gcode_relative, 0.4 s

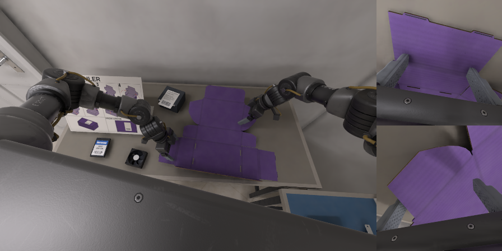R 630 -159 877, 7 40 -92, -96 27 4, 110. L 384 156 817, 3 -34 -94, 100 8 0, 100. Base. Camera 114 16 1550, 49 12 -86, 24 -97 0

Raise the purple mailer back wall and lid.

T1 G91 G1 X-52.7 Y-7.2 Z55.2 A0.9 B0.6 C5.8 S110.0
T2 G91 G1 X-1.4 Y0.7 Z-3.0 A0.0 B0.0 C0.0 S100.0
